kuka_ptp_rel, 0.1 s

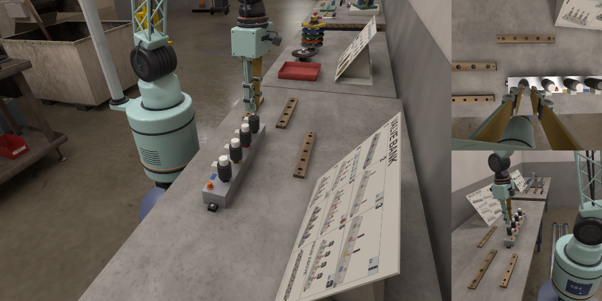R joints 102 11 135 -3 34 -2, -79 -460 170, -3 1 -100, -99 14 3, 24. Torso joints 37. Base. Camera -866 -736 582, 72 36 -59, 40 -91 -7

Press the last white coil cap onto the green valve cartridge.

PTP_REL {A1 -0.34, A2 0.17, A3 0.08, A4 -0.06, A5 -0.26, A6 0.39}
GRIP(0.0)
